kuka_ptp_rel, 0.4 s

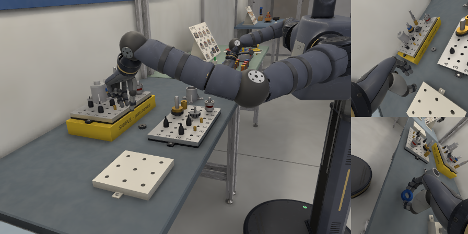R joints 84 102 -100 121 112 -50 -53, 349 -370 43, 0 0 -100, 51 86 0, 33, tips 15 24 124, 23 72 126, 6 71 125, -10 41 57, -22 41 52. L joints 80 38 -52 56 85 -80 -33, 689 300 192, 0 0 -100, -70 71 0, 31, tips 15 -23 124, 24 -69 125, 6 -70 125, -10 -40 66, -22 -39 59. Torso joints 675. Base. Camera 425 1098 504, 13 -91 -40, -99 -12 -4

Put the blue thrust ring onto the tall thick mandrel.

R: PTP_REL {A1 0.22, A2 -13.90, A3 5.28, A4 2.42, A5 -10.24, A6 1.16, A7 22.11}
R: GRIP(17.8)
R: SET_ring({ring_x 0.4, ring_y 1.8, ring_z -0.5})
R: SET_little({little_x -0.4, little_y 1.3, little_z -1.1})
L: PTP_REL {A1 -0.04, A2 0.10, A3 0.03, A4 0.16, A5 0.03, A6 -0.01, A7 0.05}
